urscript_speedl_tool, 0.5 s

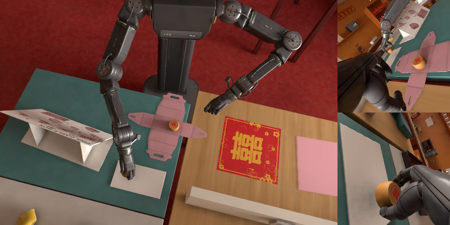R -128 1275 318, -23 95 -22, 43 -10 -90, 45, tips 13 11 104, 20 68 105, 5 68 105, -8 34 48, -18 34 44. L 258 1196 598, -27 95 -16, 82 31 49, 23, tips 13 -15 90, 14 -64 91, 5 -37 63, -8 -34 56, -18 -33 50. Base. Camera 1332, 4 90 44, 100 -5 0

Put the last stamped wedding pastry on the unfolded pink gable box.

speedl(in_tool([0.181, -0.132, -0.072, 0.00, 0.00, 0.00]), a=5) # right
rq_move(165) # right
set_thumb([0.000, 0.000, 0.000]) # right
set_index([0.000, 0.000, 0.000]) # right
set_middle([0.000, 0.000, 0.000]) # right
set_ring([0.000, 0.000, 0.000]) # right
set_little([0.000, 0.000, 0.000]) # right
speedl(in_tool([0.001, 0.000, 0.000, 0.00, 0.00, 0.00]), a=5) # left
rq_move(179) # left
set_thumb([0.000, 0.000, 0.000]) # left
set_index([0.000, 0.000, 0.000]) # left
set_middle([0.000, 0.000, 0.000]) # left
set_ring([0.000, 0.000, 0.000]) # left
set_little([0.000, 0.000, 0.000]) # left
set_base([0.000, 0.000, 0.000])
